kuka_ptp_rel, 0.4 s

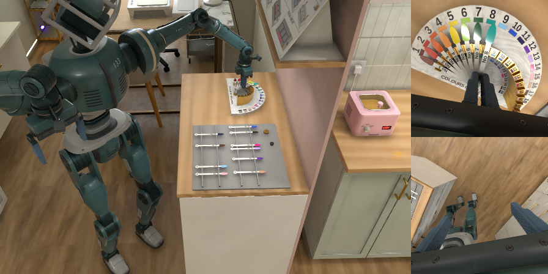R joints -15 132 41 99 -46 100 -146, 375 -300 506, 0 0 -100, 0 -100 0, 110. L joints 12 97 -71 57 138 -50 3, 170 747 74, 0 0 -100, 87 -49 0, 7. Torso joints 489. Base. Camera 1137 -554 1191, -51 53 -68, 73 68 -1

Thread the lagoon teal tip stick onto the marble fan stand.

L: PTP_REL {A1 -0.06, A2 -1.54, A3 -0.08, A4 -1.37, A5 -0.13, A6 0.33, A7 -0.30}
L: GRIP(0.0)
